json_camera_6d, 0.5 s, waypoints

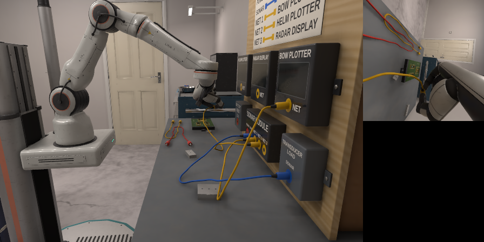R 166 -67 1106, 65 47 59, -61 -15 78, 1, tips 25 49 154, 26 80 156, 9 62 91, -14 58 81, -31 59 73. Base. Camera 1175, -1 -97 -23
{"arm": {"position": [0.166, -0.067, 1.106], "rotation": [-0.457, 0.869, -0.188, -0.605, -0.149, 0.782], "gripper": 0.001, "thumb": [0.025, 0.049, 0.154], "index": [0.026, 0.080, 0.156], "middle": [0.009, 0.062, 0.091], "ring": [-0.014, 0.058, 0.081], "little": [-0.031, 0.059, 0.073]}, "base": [0.000, 0.000, 0.000]}

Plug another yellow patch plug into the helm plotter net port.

{"arm": {"position": [0.161, -0.144, 1.030], "rotation": [-0.549, 0.834, -0.059, -0.330, -0.151, 0.932], "gripper": 0.000, "thumb": [0.028, 0.068, 0.145], "index": [0.029, 0.063, 0.147], "middle": [0.009, 0.063, 0.090], "ring": [-0.014, 0.060, 0.080], "little": [-0.030, 0.059, 0.072]}, "base": [0.000, 0.000, 0.000]}
